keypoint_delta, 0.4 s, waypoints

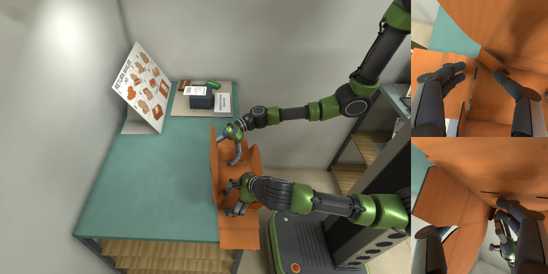R 56 751 588, -42 51 -75, 91 28 -32, 60, tips 0 -39 145, 12 38 147, -12 37 146. L 66 742 390, -49 87 3, -9 -8 99, 49, tips 0 34 145, 12 -32 146, -12 -33 146. Base. Camera 1646, -1 73 69, 100 2 0

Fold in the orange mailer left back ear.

R502509497491498504508507500t500500500i500522500m500500500 L497501504499501503497499493t500502501i500500500m500500500 B499500500
